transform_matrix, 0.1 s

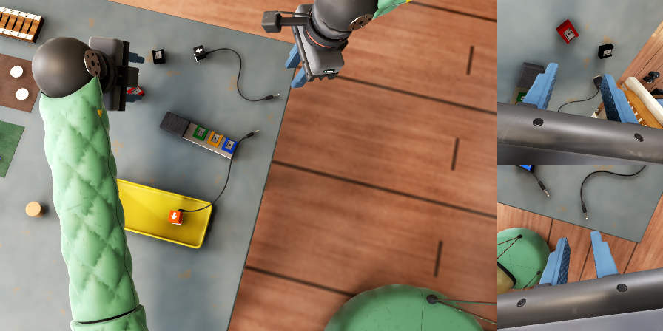R 703 -96 953, 12 23 -97, 89 -47 0, 28. L 888 117 931, 11 -42 -90, 62 -68 39, 54. Camera 462 222 1762, 20 -17 -96, -66 -75 0
right matrix: 0.450 0.885 0.117 0.703 0.854 -0.465 0.232 -0.096 0.260 -0.004 -0.966 0.953; gripper: 0.028
left matrix: 0.777 0.619 0.114 0.888 0.603 -0.681 -0.415 0.117 -0.179 0.392 -0.903 0.931; gripper: 0.054

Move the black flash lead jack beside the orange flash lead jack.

done
